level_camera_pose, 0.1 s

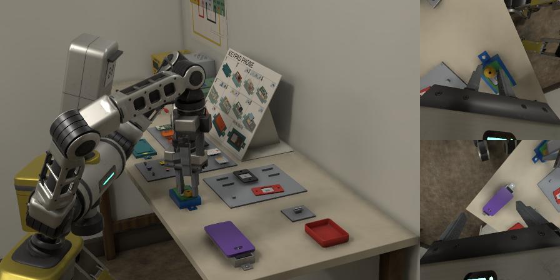R -70 638 1520, 0 100 0, 24 0 97, 110. L -102 832 1770, 0 100 0, -90 0 43, 33. Base. Camera 873, -2 36 93, 100 5 0
R483660630500600500524500597110 L474708692500600500410500543033 B500500500

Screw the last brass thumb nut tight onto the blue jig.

L475708692500600500406500534000
